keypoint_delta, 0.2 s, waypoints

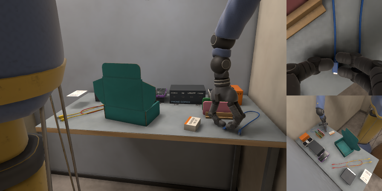R 333 392 731, 12 98 -13, 62 -17 -77, 5, tips 0 -13 159, 15 12 161, -15 18 160. Base. Camera 400, -1 31 95, 100 5 0

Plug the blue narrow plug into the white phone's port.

R500500500503500496498502503t500501498i500497498m500497499 B500500500
